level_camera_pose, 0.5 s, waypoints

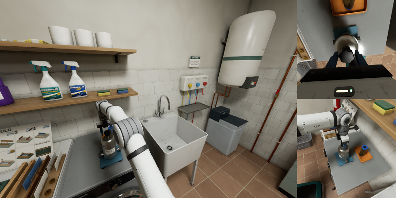R -308 486 611, 0 100 0, 92 0 40, 53. Camera 721, 0 33 94, 100 0 0
R423621403500600500592500540053

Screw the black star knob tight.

R423621403499600500592501539034
